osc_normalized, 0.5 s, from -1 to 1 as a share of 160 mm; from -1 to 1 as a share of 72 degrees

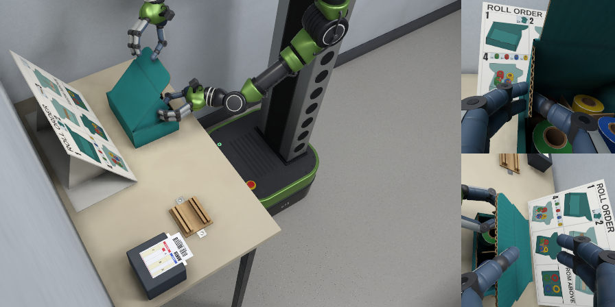R 514 -16 259, 57 50 -65, 76 -1 66, 45, tips 0 -31 145, 12 31 146, -12 30 146. L 527 75 113, 98 -17 -6, -17 -99 0, 0, tips 0 -4 141, 12 -19 145, -12 -19 145. Base. Camera 879 905 1152, -35 -46 -82, -84 54 6

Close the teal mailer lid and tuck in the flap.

[-0.139, -0.007, -0.233, 0.000, 0.000, 0.000, 0.29, 0.000, 0.000, 0.000, 0.000, 0.000, 0.000, 0.000, 0.000, 0.000, 0.000, 0.000, 0.000, 0.001, 0.003, 0.002, 1.00, 0.000, 0.000, 0.000, 0.000, 0.000, 0.000, 0.000, 0.000, 0.000, 0.000, 0.000, 0.000]
